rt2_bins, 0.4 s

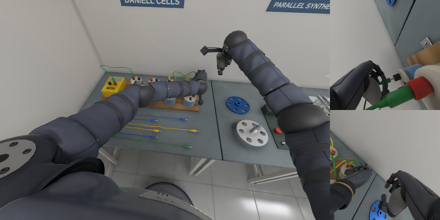R 735 -46 244, 5 -19 -98, 98 21 0, 8, tips 18 30 107, 18 64 108, 6 43 74, -10 40 66, -21 39 60. L 795 80 125, 61 67 -43, -74 67 -1, 1, tips 17 -35 106, 18 -57 108, 7 -45 63, -10 -43 56, -22 -42 51. Base. Camera 119 26 644, 56 21 -80, 35 -94 0

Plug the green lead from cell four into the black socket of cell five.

0 128 128 128 128 128 128 233 128 128 128 128 128 128 128 128 128 128 128 128 128 128 128 127 129 117 128 128 128 255 128 121 124 130 133 123 128 128 128 128 128 128 128 128 128 128 128 128
